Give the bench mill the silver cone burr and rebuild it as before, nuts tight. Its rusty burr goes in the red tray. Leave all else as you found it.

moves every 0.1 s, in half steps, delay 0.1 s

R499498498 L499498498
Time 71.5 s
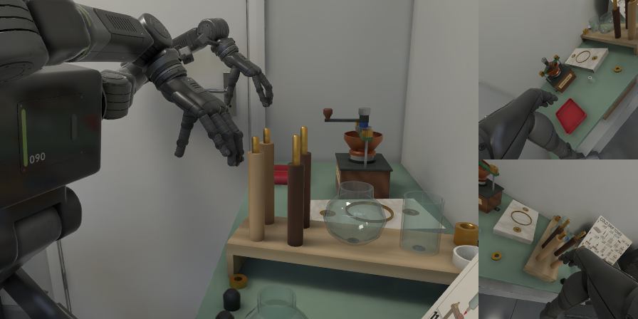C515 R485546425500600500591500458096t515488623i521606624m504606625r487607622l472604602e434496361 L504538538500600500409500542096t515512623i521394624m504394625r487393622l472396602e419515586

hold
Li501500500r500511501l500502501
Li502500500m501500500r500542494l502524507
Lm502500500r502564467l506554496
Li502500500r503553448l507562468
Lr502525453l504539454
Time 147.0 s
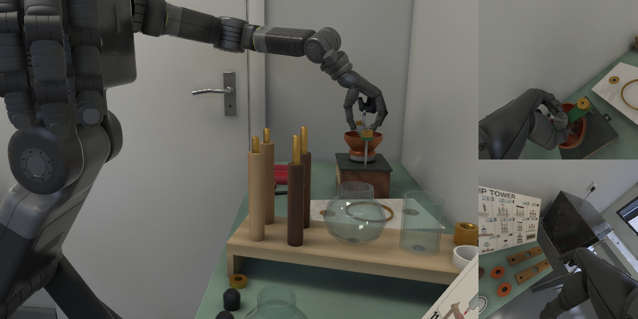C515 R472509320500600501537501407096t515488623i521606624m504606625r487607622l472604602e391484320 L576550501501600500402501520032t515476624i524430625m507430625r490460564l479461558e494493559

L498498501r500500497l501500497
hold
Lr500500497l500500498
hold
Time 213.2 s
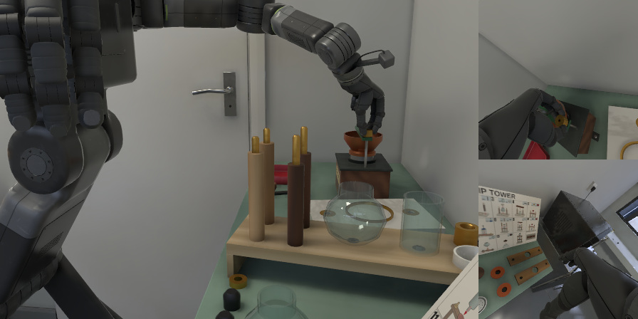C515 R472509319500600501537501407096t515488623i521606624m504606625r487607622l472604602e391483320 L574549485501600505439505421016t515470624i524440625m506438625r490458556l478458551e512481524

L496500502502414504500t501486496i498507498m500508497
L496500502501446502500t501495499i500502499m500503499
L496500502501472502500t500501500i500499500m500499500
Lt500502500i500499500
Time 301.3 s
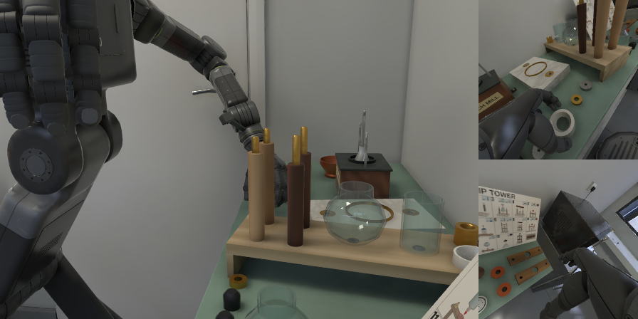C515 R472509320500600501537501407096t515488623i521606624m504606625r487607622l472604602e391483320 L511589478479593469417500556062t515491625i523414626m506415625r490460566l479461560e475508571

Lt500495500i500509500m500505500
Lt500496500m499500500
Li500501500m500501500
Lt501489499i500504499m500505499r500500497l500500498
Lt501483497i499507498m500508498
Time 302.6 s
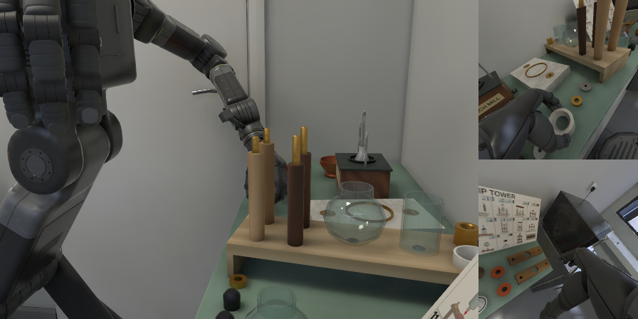C515 R472509320500600501537501407096t515488623i521606624m504606625r487607622l472604602e391483320 L512584478479593469417500556049t515486624i524422625m506422625r490460559l479460554e476504572

L551412518500506500500l500499498e519428511
L573412527498506501500e521424508
L591418532500506500500r499499499l500499498e524430500
L596422534501506502500e522448494
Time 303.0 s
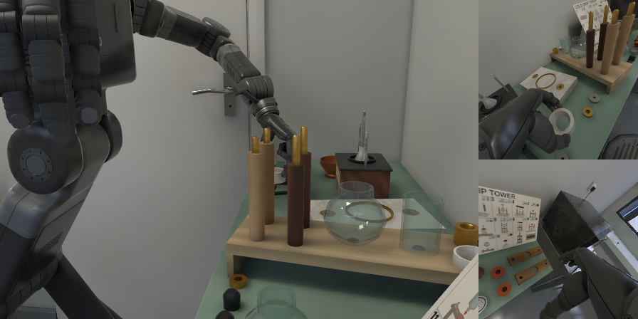C515 R472509320500600501537501407096t515488623i521606624m504606625r487607622l472604602e391483320 L524568483478593470419500559049t515486624i524422625m506422625r490459557l478458552e480491574

L596420534501506502500
L593418533498506501500r500498499
L592418531498506501500
L592418531500506500500
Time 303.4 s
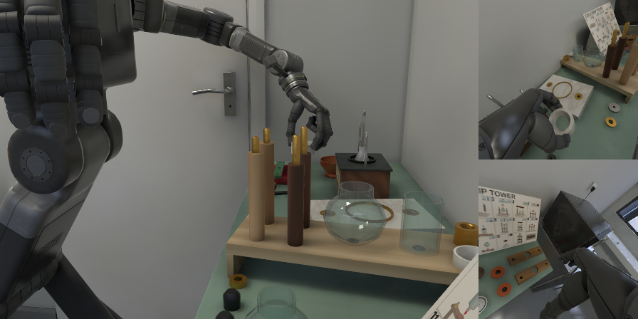C515 R472509320500600500537501407096t515488623i521606624m504606625r487607622l472604602e391483320 L541553489477593471422500562049t515486624i524422625m506422625r490457556l478458551e483485572

L593420533500506500500
L593420533499506498500
L593420533500506500500e542482462
L593420533500506500500e548480453
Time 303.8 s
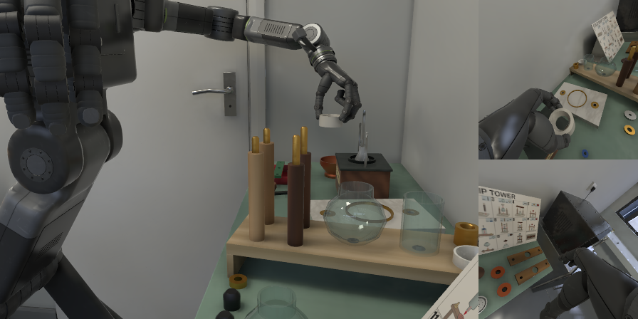C515 R472509320500600500537501407096t515488623i521606624m504606625r487607622l472604602e391483320 L559538495475593472424500565049t515486624i524422625m506422625r490457556l478458551e489483567

Re502502499 L591432532500506500500e551482445
L585456530500506500500
L565488525502506499500
L537508513
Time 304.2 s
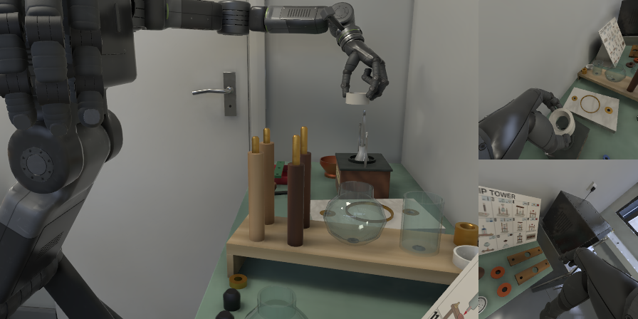C515 R472509320500600500537501407096t515488623i521606624m504606625r487607622l472604602e391484320 L575529501474593473427500569049t515486624i524422625m506422625r490457556l478458551e498481556

L512518507
L502514504500500500500
hold
hold
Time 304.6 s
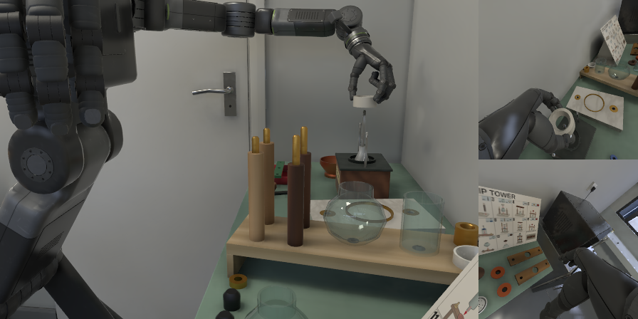C515 R472509320500600501537501407096t515488623i521606624m504606625r487607622l472604602e391484320 L577532501474593473428500569049t515486624i524422625m506422625r490457556l478458551e500483554

hold
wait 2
L496496502
hold
L496496502
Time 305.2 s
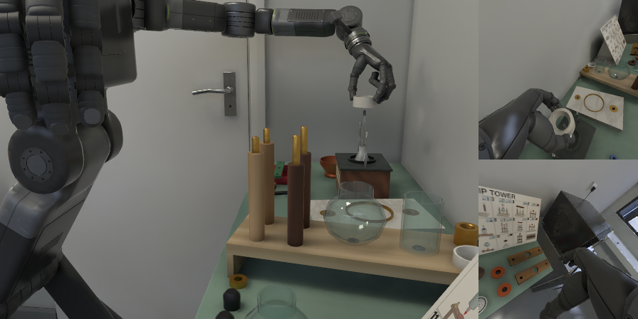C515 R472509320500600501537501407096t515488623i521606624m504606625r487607622l472604602e391484320 L577532501474593473428500569049t515486624i524422625m506422625r490457556l478458551e499483554

hold
hold
L498508501
L500524500
L500550500502500499500
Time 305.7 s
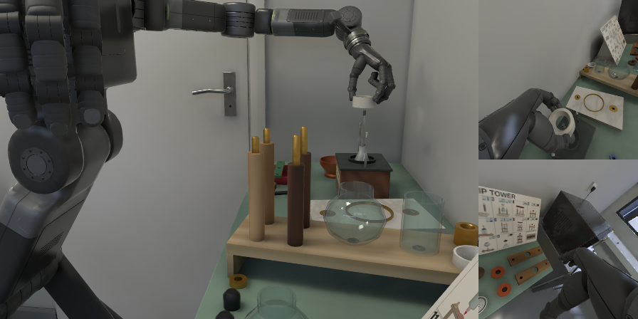C515 R472509320500600501537501407096t515488623i521606624m504606625r487607622l472604602e391484320 L576534501474593473428500569049t515486624i524422625m506422625r490457556l478458551e499484554

L502568499503500496500
L500582500e504532489
L500586500
L498586501
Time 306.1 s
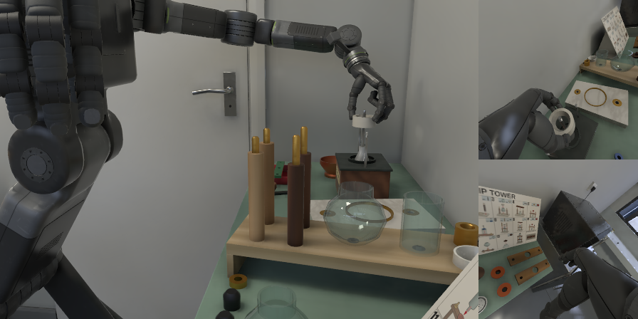C515 R472509320500600501537501407096t515488623i521606624m504606625r487607622l472604602e391484320 L577548501475593474428500569049t515486624i524422625m506422625r490457556l478458551e500490552

L498582501
L498568501
L499550503t502482498
L498530501
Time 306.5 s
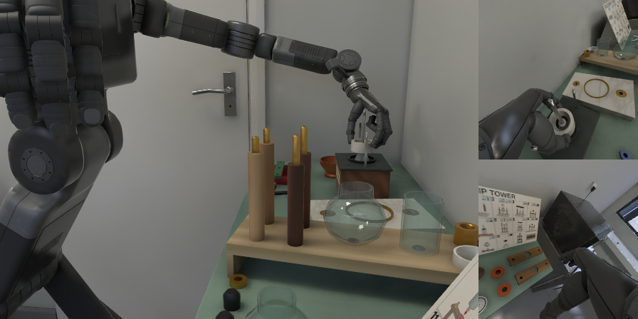C515 R472509320500600501537501407096t515488623i521606624m504606625r487607622l472604602e391484320 L577562501475593474428500569049t515486624i524422625m506422625r490457556l478458551e500497548

L498520501
L500512500
L498512501
L498508501
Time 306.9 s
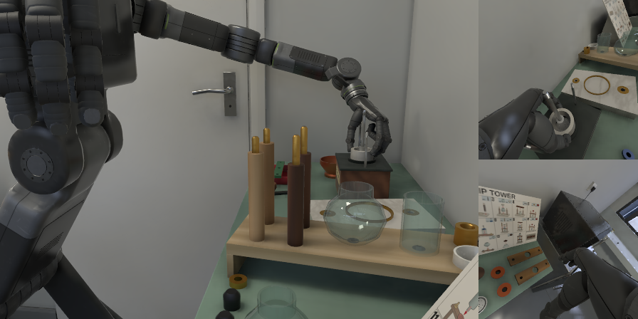C515 R472509320500600501537501407096t515488623i521606624m504606625r487607622l472604602e391484320 L577566501475593474428500569049t515486625i524422625m506423625r490457556l478458551e501500547

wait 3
Lt501491499i499505500m500505499
L499498503t499500500i500501500m500501500
Lt500501500i500499500m500499500
Lt500501500i500498500m500498500
Lt500501500i500497500m500497500
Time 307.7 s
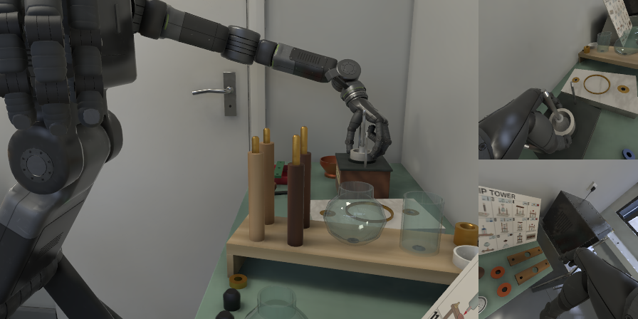C515 R472509320500600501537501407096t515488623i521606624m504606625r487607622l472604602e391484320 L577566501475593474428500569054t516489625i524420626m506420625r490457556l478458551e501500547

Lt500502500i500497500m500497500
Lt500506500i500494500m500494500r500502504l500502503
L500496500t500504500r500501503
Lm500496500r500502507l501502506
L500494500t499500500r500500504l500500504
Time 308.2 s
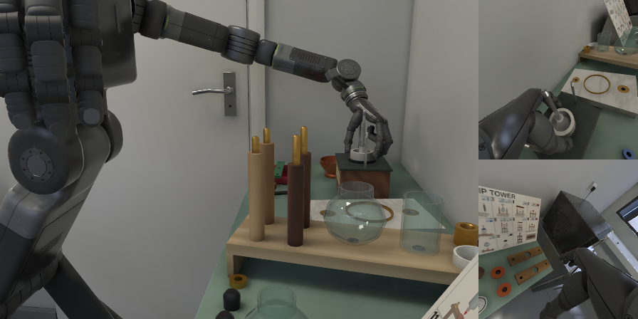C515 R472509320500600501537501407096t515488623i521606624m504606625r487607622l472604602e391484320 L577566501475593474428500569063t516493625i524415626m506415625r490458560l478460554e501500547

Lr500500504l501500503
L499488503r500500502l500500502
L499480503r500500502
L499460503l500500502
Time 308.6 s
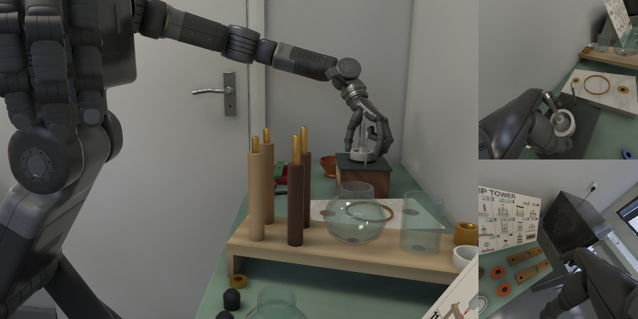C515 R472509320500600501537501407096t515488623i521606624m504606625r487607622l472604602e391484320 L577564501475593474428500569064t515493625i524414626m506414625r490459564l478460558e500499547

L498436501r500501501e500458522
L500414500r500501501e499448525
L500400500r500501501l501501501
L498398501t500506500i500494500m500493500r500501501
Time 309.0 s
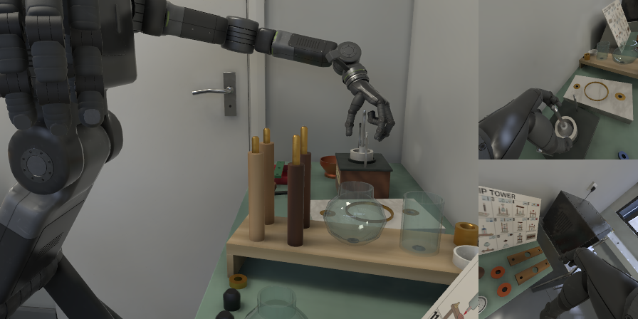C515 R472509320500600501537501407096t515488623i521606624m504606625r487607622l472604602e391484320 L577550501475594475428500569064t515493625i524414626m506414625r490459565l478460559e500491552

L498396501t500511500i500488500m500488500
L496420524504496498500t500516499i500485500m500483500
L489460561508492494500t500514498i500486498m500485500
L480498598511490490500e452484563
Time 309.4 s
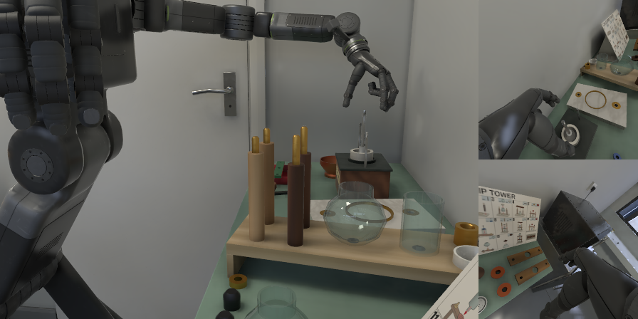C515 R472509319500600501537501407096t515488623i521606624m504606625r487607622l472604602e391484320 L576535505478595476426499567095t515508624i524398625m506398625r490460566l479461560e497484557

L475518616512488488500i500496499
L476528618512488488500
L477538615513488490500
L480552602515488490500
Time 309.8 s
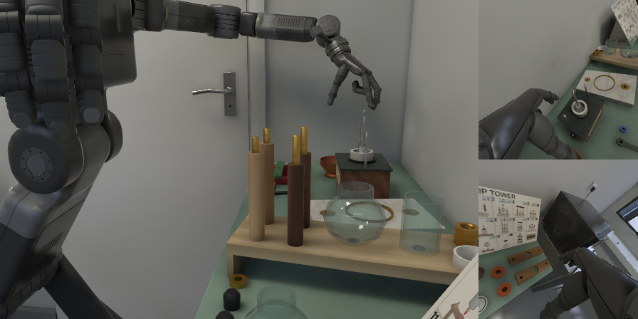C515 R472509320500600500537501407096t515488623i521606624m504606625r487607622l472604602e391484320 L572540527487598482421500561096t515512623i524394624m506394625r490460566l479461560e487483569

L482572588517486490500
L485594562516486488500e473518522
L490608540516486488500e485522510
L495610518515488490500e496526497
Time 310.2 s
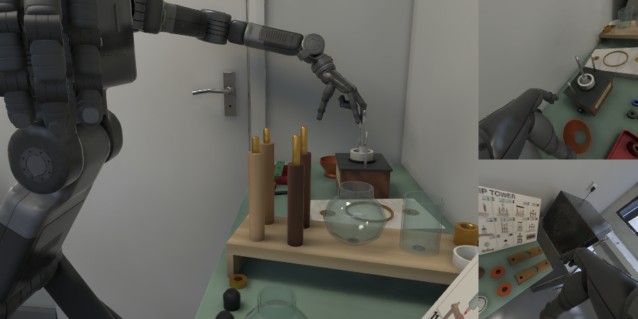C515 R472509320500600500537501407096t515488623i521606624m504606625r487607622l472604602e391484320 L570557541495600492416500554096t515512623i524394624m506394625r490460566l479461560e481487574

L496606506514490491500e506530490
L497588499510492493500
L499560498506494495500
L501532497
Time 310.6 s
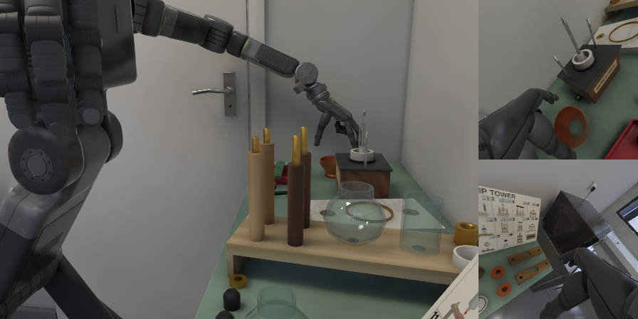C515 R472509320500600500537501407096t515488623i521606624m504606625r487607622l472604602e391484320 L569574542500600499413500549096t515512623i524394624m506394625r490460566l479461560e482492572

L500512500502498499500
hold
L500498500
hold
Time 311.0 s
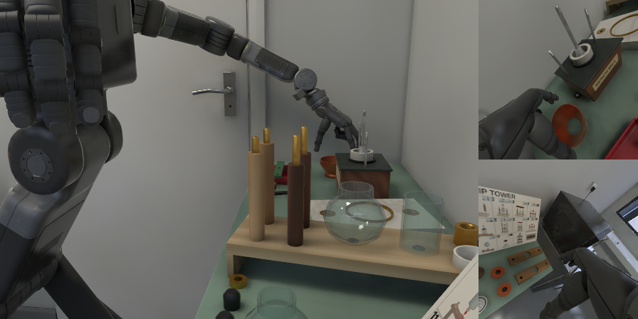C515 R472509320500600500537501407096t515488623i521606624m504606625r487607622l472604602e391484320 L569576542500600500412500548096t515512623i524394624m506394625r490460566l479461560e482493571

hold
hold
hold
L502500499
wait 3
L498506501
L498516501
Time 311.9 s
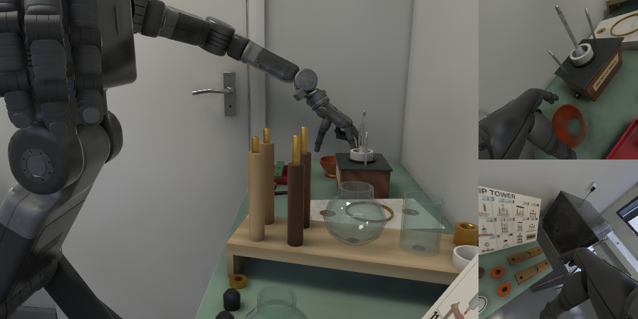C515 R472509320500600500537501407096t515488623i521606624m504606625r487607622l472604602e391484320 L570576542500600500412500548096t515512623i524394624m506394625r490460566l479461560e482493571

L500526500
L502528499
L501524502
L499520503t500492502i500503501m500503500
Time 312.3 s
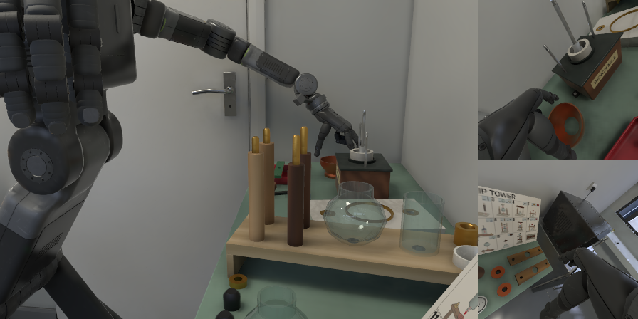C515 R472509320500600500537501407096t515488623i521606624m504606625r487607622l472604602e391484320 L570581542500600500412500548096t515512623i524394624m506394625r490460566l479461560e483496570

L500512500t500490502i500508501m500508500
Lt500494501i500506501m500501500
Lt500492501i500501500m500501500r500500499l500500499
Lt501486502i499502501m500503501r500500497l500500498
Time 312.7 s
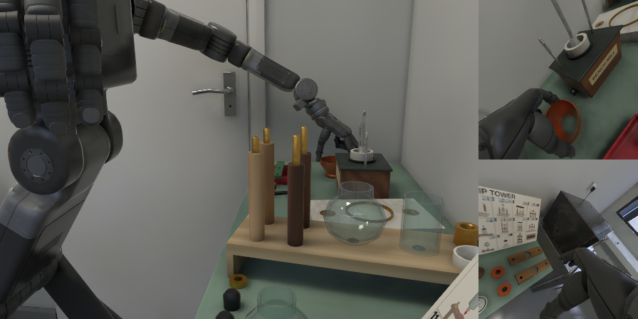C515 R472509320500600500537501407096t515488623i521606624m504606625r487607622l472604602e391484320 L570583542500600500412500548092t515505624i524400625m506398625r490460566l479461560e483497569

Lt501481502i499506502m500508501l501500497
Li499509503r500500497
Lt500484501i499512503m500509500r500500497l501499497
Lr500500497
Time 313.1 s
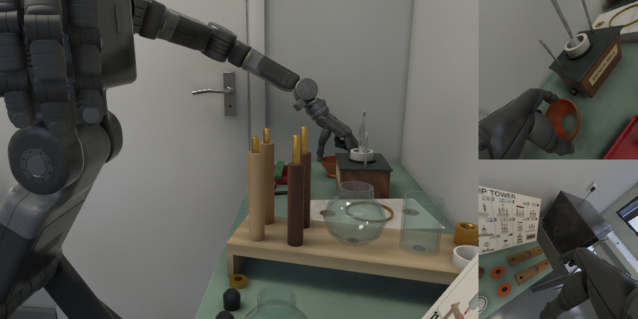C515 R472509320500600500537501407096t515488623i521606624m504606625r487607622l472604602e391484320 L570583542500600500412500548089t515501625i524397625m506398626r490460563l479461557e483497569

Lt500483501r500500497l500500498
Lr500500497l500500498
L500494500
L500482500t501482501r500499498l500499498
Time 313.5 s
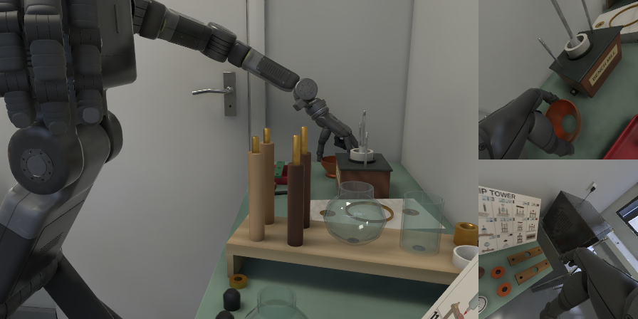C515 R472509320500600500537501407096t515488623i521606624m504606625r487607622l472604602e391484320 L570583542500600500412500548088t514502625i524399626m506399626r490460559l479460554e483497569

L500466500502498499500
L501438502502494499500
L500408500500492500500r499499499l500499499
L500384500500488500500e480434527
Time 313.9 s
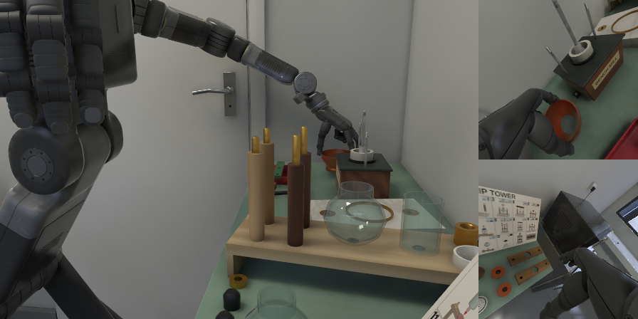C515 R472509320500600500537501407096t515488623i521606624m504606625r487607622l472604602e391484320 L570573542500600500411500546088t514502625i524399626m506399626r490459558l479459552e481491572

L500372496500488500500
L501370488500486500500r500499499l500499499
L503376474498486501500
L507380455500486500500
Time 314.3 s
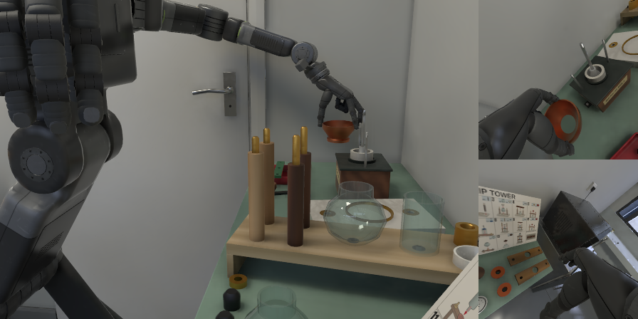C515 R472509320500600500537500407096t515488623i521606624m504606625r487607622l472604602e391484320 L570550540500600500407500538088t514502625i524399626m506399626r490458556l478458551e478481576

L511392435500486500500
Re500498500 L513404416500486500500e529464477
L515418402498486501500e544464466
L517426392500486500500
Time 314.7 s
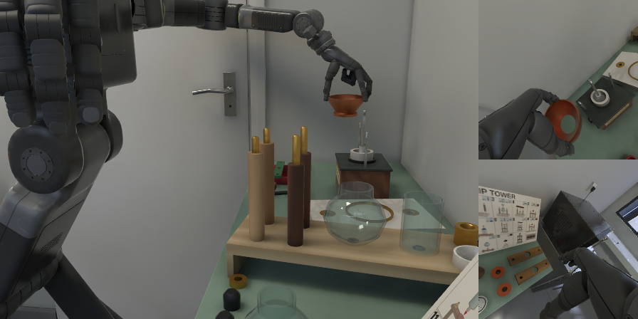C515 R472509320500600500537501407096t515488623i521606624m504606625r487607622l472604602e391483320 L572532526500600500404500529088t515502625i524399626m506399626r490458556l478458551e482474573

L517432390500486500500
L516448395500486500500
L514472405500486500500
L510498427500488500500e543490451
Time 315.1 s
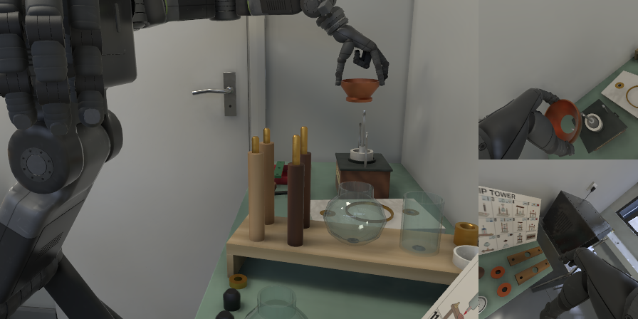C515 R472509320500600500537501407096t515488623i521606624m504606625r487607622l472604602e391483320 L575522506500600500402500520088t515502625i524399626m506399626r490458556l478458551e492470563

L505516460500490500500e524496471
L501520488
L498512501
hold
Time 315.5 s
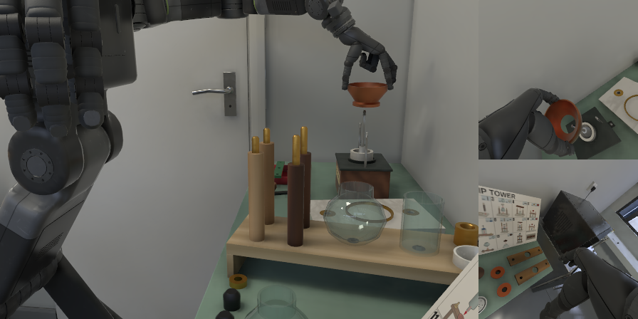C515 R472509320500600501537501407096t515488623i521606624m504606625r487607622l472604602e391484320 L576525500500600500401500515088t515502625i524399626m506399626r490458556l478458551e495470560

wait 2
L500496500
hold
L498502501
L496512502
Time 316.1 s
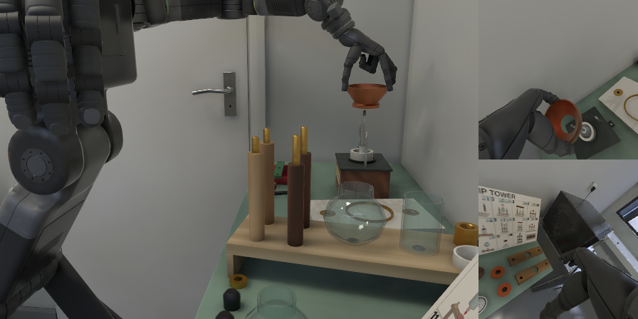C515 R472509320500600501537501407096t515488623i521606624m504606625r487607622l472604602e391484320 L576526500500600500401500516088t515502625i524399626m506399626r490458556l478458551e495470560

L496530502498500501500
L496550502496500500500
L496566502
L497578504
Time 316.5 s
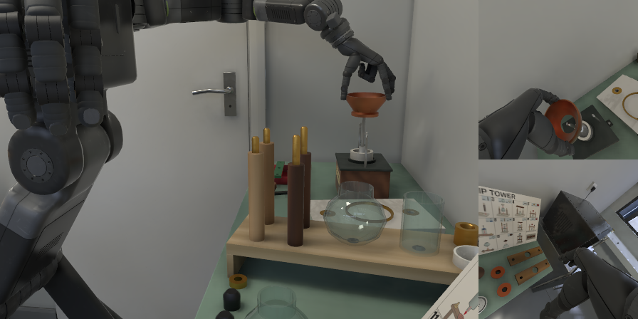C515 R472509320500600501537501407096t515488623i521606624m504606625r487607622l472604602e391484320 L575534500500600499401500516088t515502625i524399626m506399626r490458556l478458551e495474560

L499578503e507530492
L498576501e508524489
L497560499
L498544501
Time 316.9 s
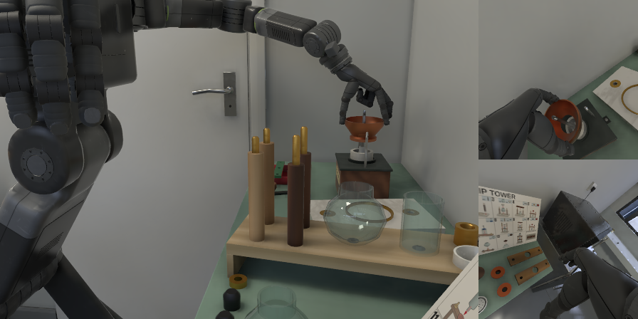C515 R472509320500600501537501407096t515488623i521606624m504606625r487607622l472604602e391483320 L575549500500600498401500516088t515502625i524399626m506399626r490458556l478458551e497479558

L499528503
L498518501
L498512501
L500510500
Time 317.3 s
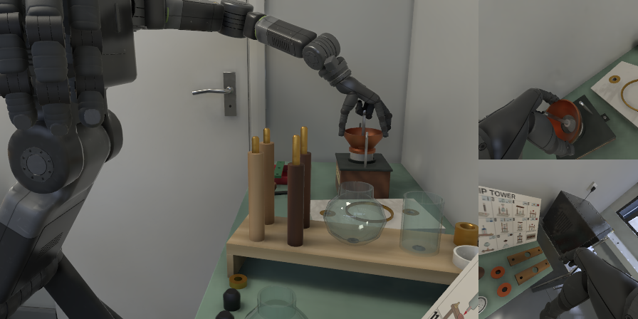C515 R472509320500600501537501407096t515488623i521606624m504606625r487607622l472604602e391483320 L575554500500600498401500516088t515502625i524399626m506399626r490458556l478458551e497482558

L499508503
hold
hold
hold
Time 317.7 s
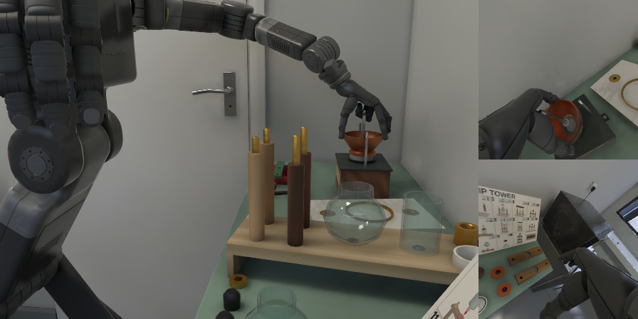C515 R472509320500600501537501407096t515488623i521606624m504606625r487607622l472604602e391483320 L575555501500600498401501516089t514503625i524399626m506399626r490458556l478458551e497482558

Lt501487501i499508502m500505500r500499500
L500498500t500496501i500503501m500502500
L500496500t500501500i500499500m500499500r500501500
Lt500501500i500499500m500499500r500501500
L500496500t500501500i500498499m500498500
L498496501t500501500m500497500
Lt500505499m500496500r500500501l500501501
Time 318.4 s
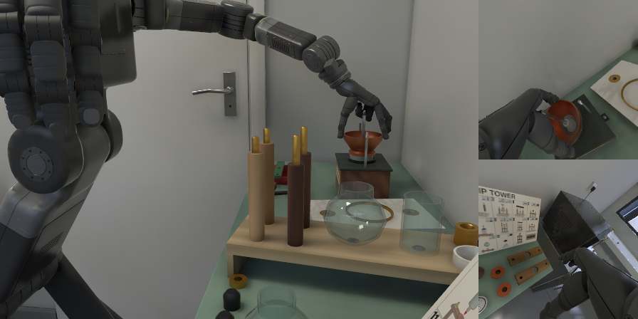C515 R472509320500600501537501407096t515488623i521606624m504606625r487607622l472604602e391483320 L575555500500600498401501516093t514505624i524397625m506398626r490458556l478458551e497482558

Lt501506499i500498500r500502503
Lr500501506l501502505
Lr500501504l501501503
Lr500500503l501501506
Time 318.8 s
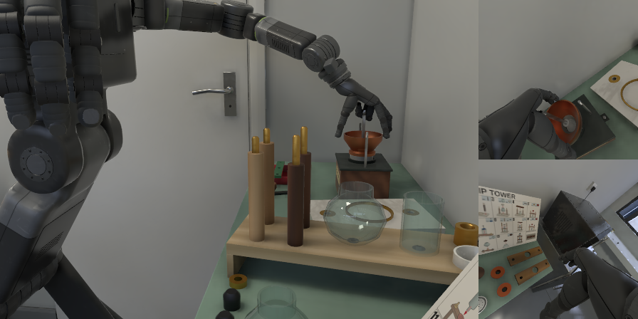C515 R472509320500600501537501407096t515488623i521606624m504606625r487607622l472604602e391483320 L575555500500600498401500516096t515511623i524395624m506394626r490460560l478460554e497482558

Lr500500502
Lr500500502l500501504
L499498503r500500502l500500502
Lr500500502l500500501
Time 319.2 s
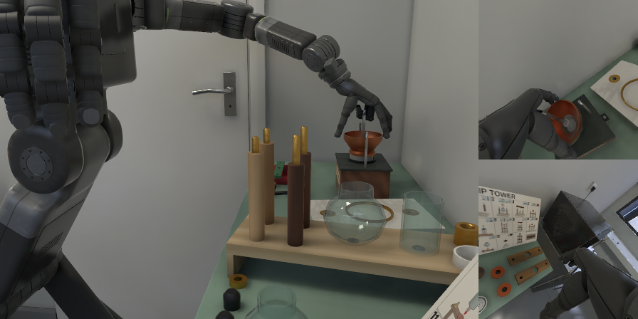C515 R472509320500600501537501407096t515488623i521606624m504606625r487607622l472604602e391483320 L575555501500600498401500516096t515512623i524395624m506394626r490460564l478461559e497482558

Lr500500502
Lr500500502
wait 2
L499496503
L499490503
L501474502
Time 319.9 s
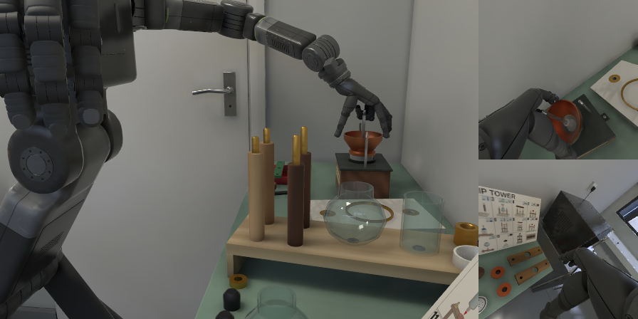C515 R472509320500600501537501407096t515488623i521606624m504606625r487607622l472604602e391483320 L575554501500600498401500515096t515512623i524395624m506394626r490460566l478461559e497482558

L500456500
L500430500
L498410501t500498501i500505501m500502500
Re500498500 L497398504t500492501i500511501m500508500e490454511
